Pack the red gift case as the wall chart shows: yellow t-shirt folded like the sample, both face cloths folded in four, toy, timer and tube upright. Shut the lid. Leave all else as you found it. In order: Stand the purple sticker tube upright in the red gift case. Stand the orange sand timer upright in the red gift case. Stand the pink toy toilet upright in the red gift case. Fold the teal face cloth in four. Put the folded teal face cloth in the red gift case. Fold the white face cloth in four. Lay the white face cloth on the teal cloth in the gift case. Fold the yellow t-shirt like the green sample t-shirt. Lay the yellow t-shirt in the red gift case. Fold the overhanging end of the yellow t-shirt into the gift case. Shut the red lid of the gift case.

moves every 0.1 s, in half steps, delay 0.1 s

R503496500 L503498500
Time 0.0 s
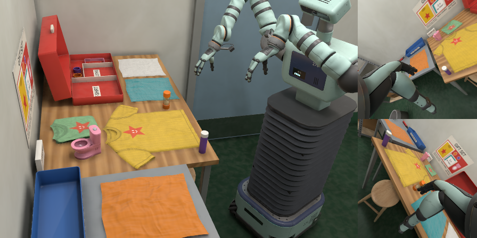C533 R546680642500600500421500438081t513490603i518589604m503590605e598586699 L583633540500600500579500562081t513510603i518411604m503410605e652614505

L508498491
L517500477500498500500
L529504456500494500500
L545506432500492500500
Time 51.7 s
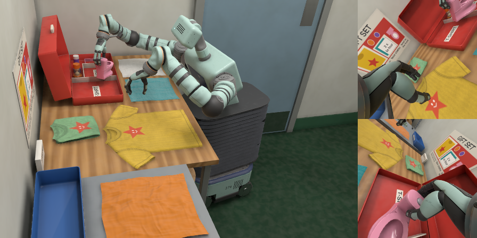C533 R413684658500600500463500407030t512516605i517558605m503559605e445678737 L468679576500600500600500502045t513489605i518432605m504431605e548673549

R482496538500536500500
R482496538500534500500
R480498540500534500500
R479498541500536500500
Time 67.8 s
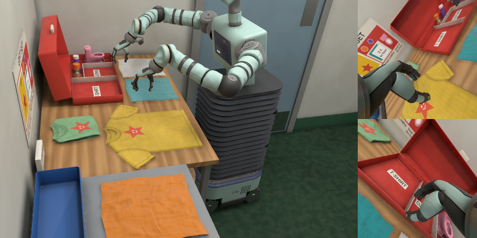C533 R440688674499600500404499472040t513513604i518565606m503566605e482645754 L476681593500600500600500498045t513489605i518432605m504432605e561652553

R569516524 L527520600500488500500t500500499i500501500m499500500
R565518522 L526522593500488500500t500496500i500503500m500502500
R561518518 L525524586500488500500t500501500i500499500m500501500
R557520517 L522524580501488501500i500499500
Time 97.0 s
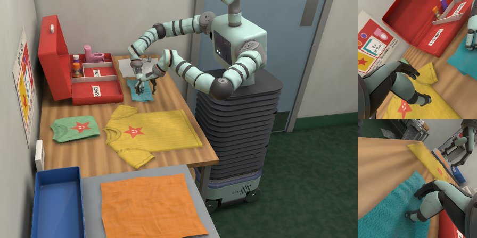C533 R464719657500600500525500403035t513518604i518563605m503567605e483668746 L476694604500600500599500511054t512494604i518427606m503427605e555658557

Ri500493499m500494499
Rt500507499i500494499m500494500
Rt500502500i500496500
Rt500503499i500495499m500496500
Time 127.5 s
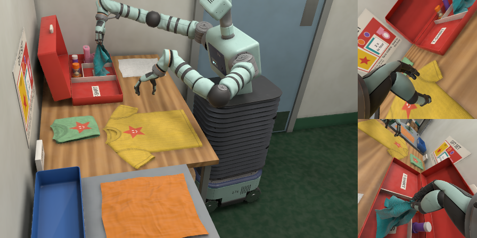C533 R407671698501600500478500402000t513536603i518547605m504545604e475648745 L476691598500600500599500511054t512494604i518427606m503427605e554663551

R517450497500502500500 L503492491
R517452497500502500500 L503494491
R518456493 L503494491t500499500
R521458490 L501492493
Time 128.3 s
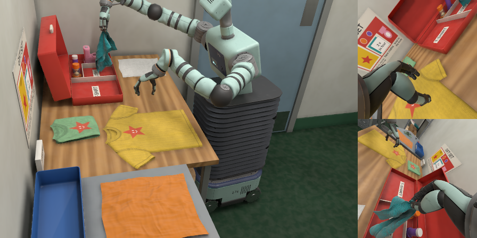C533 R415652694501600500480501402000t513536603i518547605m504545604e477639745 L476689594500600500599500511052t512493604i518428606m503428606e556662550

R538466473500496500500 L503492491
R539472472500494500500 L503492491
R539480472500494500500 L503492491
R538488473500492500500 L503494491i500501500m500501500
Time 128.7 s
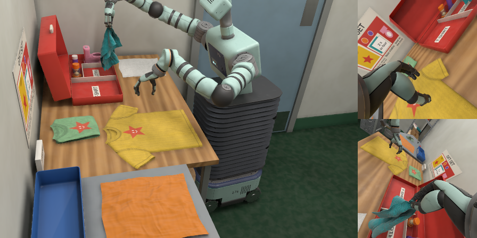C533 R423646688500600501484501401000t513536603i518547605m504545604e478637746 L476688592500600500599500511052t512493604i518428606m503428606e557661549

R537494472499492499500 L503494494
R537498472499492499500 L503492494
R537498472500490500500 L503492491i500499500
R537498472500490500500 L503492491i500501500
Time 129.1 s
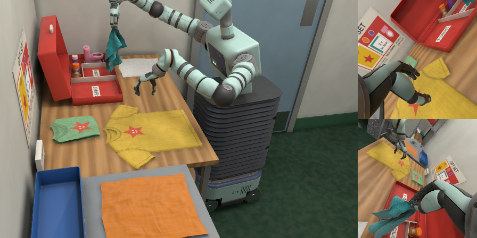C533 R431645681500600501490501401000t513536603i518547605m504545604e478637747 L476687591500600500599500511051t512493604i518429606m504429606e558661549

R537496472499490499500 L503492491
R538496470499488499500 L503492491i500501500
R537498469500490500500 L503494491t500499500
R537498469500490500500 L501494493501500499500m500501500
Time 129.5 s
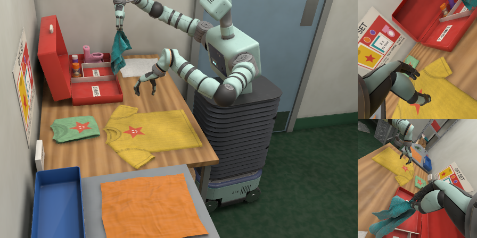C533 R439645674500600501498501400000t513536603i518547605m504545604e477637745 L477687589500600500599500511051t512493604i518430606m504429606e559660548

R538498467500490500500 L501492493
R538498467500490500500 L503492491
R538498467499490499500 L504492493t500499500
R539498466499490499500 L503492494
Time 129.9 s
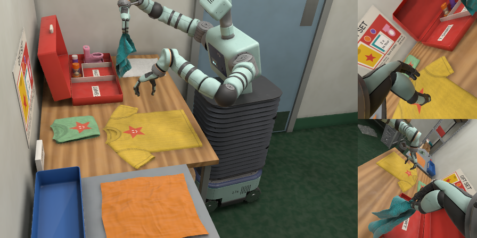C533 R447646667500600501506501400000t513536603i518547605m504545604e476637742 L477686587500600501599499511050t513492604i518430606m504430606e560660548

R539498466500490500500 L501494493
R539498466499490501500 L503494491
R541500464499490501500 L503492491t500499500
R541500464500490500500 L503492494i500501500
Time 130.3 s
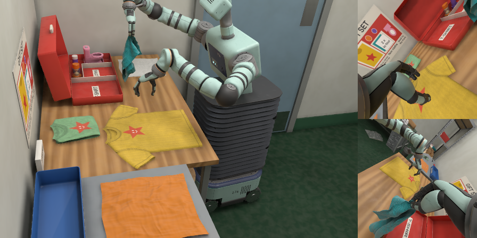C533 R454646660500600501512501401000t513537603i518547605m504545604e476637739 L477685585500600501599500511049t513491604i518430606m504430606e561660548

R535500467500490500500 L503494494
R527500476499494499500 L501494496
R517498486499496499500e500496489 L501494499
R508498494
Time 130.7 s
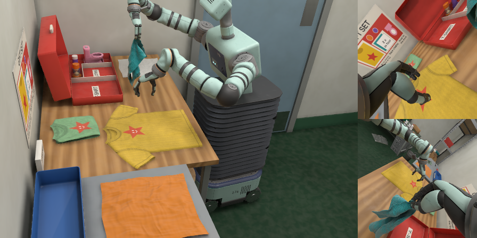C533 R461646652500600501519501402000t513537603i518547605m504545604e475637735 L477684583500600501599499511048t513491604i518430606m504430606e561659547

hold
L501498501
hold
hold
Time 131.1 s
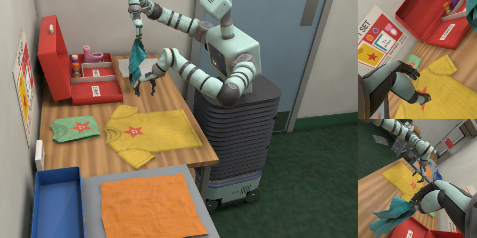C533 R462647652500600500520500402000t513537603i518547605m504545604e475637734 L477684583500600501599500511048t513491604i518430606m504430606e561659548

R503496503
hold
R503496506 L503496503
hold
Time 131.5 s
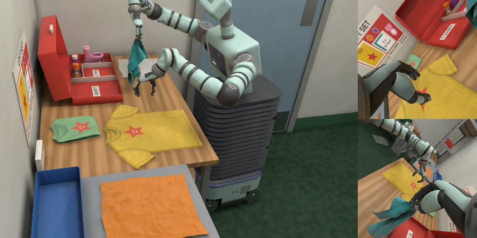C533 R462646652500600500520500402000t513537603i518547605m504545604e475636735 L477684583500600501599500511048t513491604i518430606m504430606e561659548

hold
hold
hold
hold
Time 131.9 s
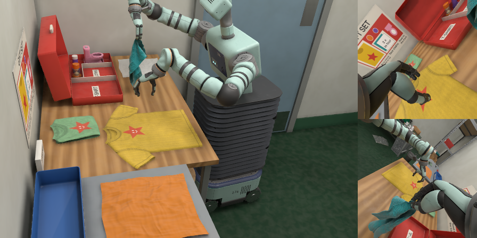C533 R462646652500600500520500402000t513537603i518547605m504545604e475637735 L477684584500600501599500511048t513491604i518430606m504430606e561659548

hold
hold
hold
hold
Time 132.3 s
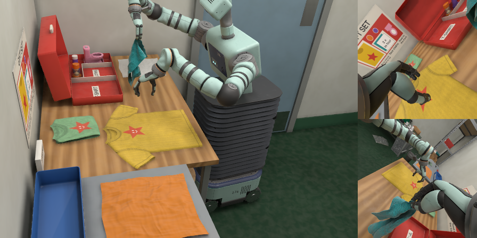C533 R462646652500600500520500402000t513537603i518547605m504545604e475637735 L477684584500600501599500511048t513491604i518430606m504430606e561659548

hold
hold
hold
hold
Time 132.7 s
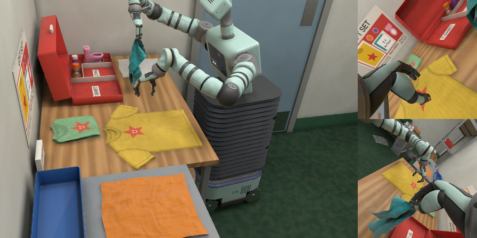C533 R462646652500600500520500402000t513537603i518547605m504545604e475637735 L477684584500600501599500511048t513491604i518430606m504430606e561659548

hold
hold
hold
hold
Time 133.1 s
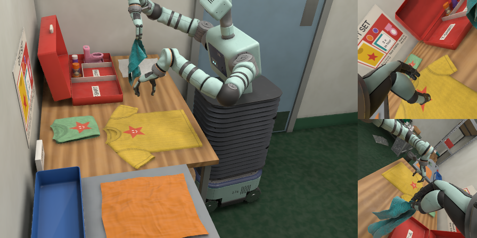C533 R462646652500600500520500402000t513537603i518547605m504545604e475637735 L477684584500600501599500511048t513491604i518430606m504430606e561659548

hold
hold
hold
hold
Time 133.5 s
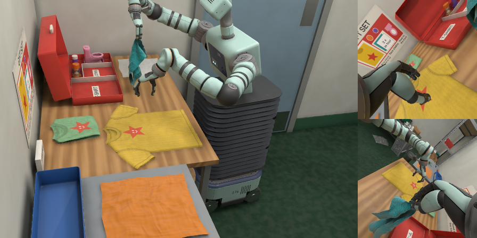C533 R462646652500600500520500402000t513537603i518547605m504545604e475637735 L477684584500600501599500511048t513491604i518430606m504430606e561659548

hold
hold
hold
hold
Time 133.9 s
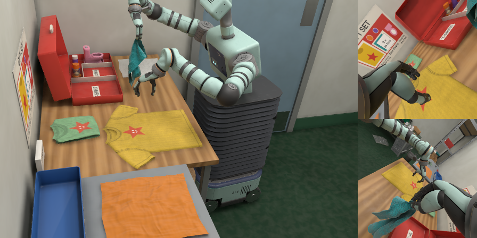C533 R462646652500600500520500402000t513537603i518547605m504545604e475637735 L477684584500600501599500511048t513491604i518430606m504430606e561659548

hold
hold
hold
hold
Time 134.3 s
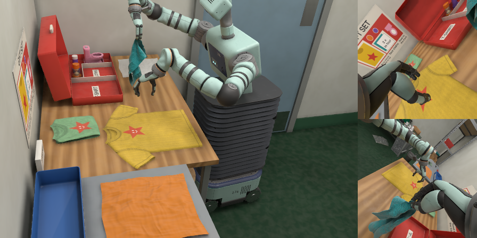C533 R462646652500600500520500402000t513537603i518547605m504545604e475637735 L477684584500600501599500511048t513491604i518430606m504430606e561659548

hold
hold
hold
hold
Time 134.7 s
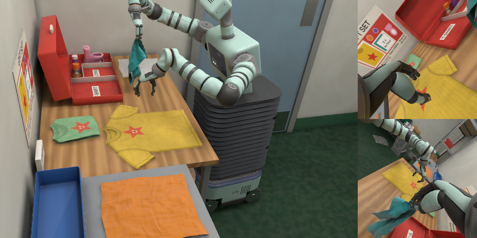C533 R462646652500600500520500402000t513537603i518547605m504545604e475637735 L477684584500600501599500511048t513491604i518430606m504430606e561659548

hold
hold
R511498486
R524498467 L503496500
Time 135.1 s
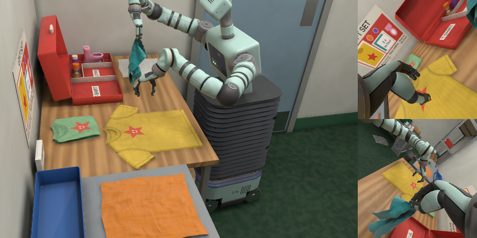C533 R463647651500600500520500402000t513537603i518547605m504545604e475636734 L477684584500600501599500511048t513491604i518430606m504430606e561659548

R539500446 L504496496
R553502429 L506494494
R555506425 L507494496
R551510432 L507494496
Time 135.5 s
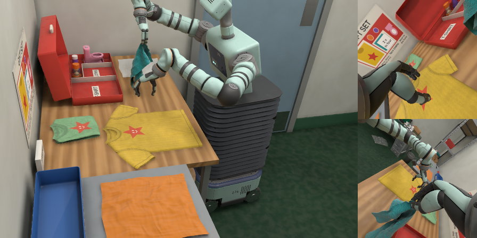C533 R472648636500600501520501402000t513537603i518547605m504545604e475635723 L478684582500600501599500511048t513491604i518430606m504430606e562659547

R544514445 L506494494
R537514455 L506494497
R528518466 L506494497
R521520476 L507494496
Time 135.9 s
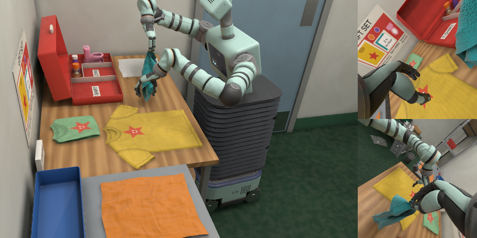C533 R480652625500600501520501402000t513537603i518547605m504545604e476636714 L478683581500600501599500511048t513491604i518430606m504430606e564658547

R514522489 L506494497
R507522499 L506494497
R499528516 L506494497
R493536530 L506494497
